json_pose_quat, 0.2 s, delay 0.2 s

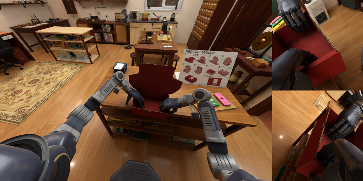R 459 -145 856, 4 4 -100, 12 99 5, 24, tips 16 29 123, 21 67 125, 4 69 125, -12 77 121, -27 69 109. L 505 82 837, -17 -1 -99, 11 99 -3, 96, tips 16 12 123, 21 -105 124, 4 -106 125, -13 -107 122, -28 -105 102. Base. Camera 111 11 1393, 70 10 -71, 14 -99 0
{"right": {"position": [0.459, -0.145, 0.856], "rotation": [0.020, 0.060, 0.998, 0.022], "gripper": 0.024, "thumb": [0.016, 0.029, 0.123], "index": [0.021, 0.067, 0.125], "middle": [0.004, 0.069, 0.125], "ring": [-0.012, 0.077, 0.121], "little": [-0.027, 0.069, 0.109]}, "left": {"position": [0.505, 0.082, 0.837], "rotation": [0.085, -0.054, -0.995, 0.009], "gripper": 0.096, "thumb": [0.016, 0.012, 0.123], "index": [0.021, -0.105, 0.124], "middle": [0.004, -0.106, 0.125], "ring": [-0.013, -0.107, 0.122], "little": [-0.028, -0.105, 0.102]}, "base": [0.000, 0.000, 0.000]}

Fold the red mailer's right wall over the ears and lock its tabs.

{"right": {"position": [0.464, -0.150, 0.854], "rotation": [0.018, 0.054, 0.998, 0.041], "gripper": 0.005, "thumb": [0.016, 0.044, 0.119], "index": [0.021, 0.054, 0.121], "middle": [0.004, 0.062, 0.123], "ring": [-0.012, 0.074, 0.121], "little": [-0.027, 0.065, 0.109]}, "left": {"position": [0.502, 0.085, 0.824], "rotation": [0.096, -0.054, -0.994, -0.023], "gripper": 0.088, "thumb": [0.015, 0.011, 0.123], "index": [0.021, -0.106, 0.124], "middle": [0.003, -0.097, 0.128]}}
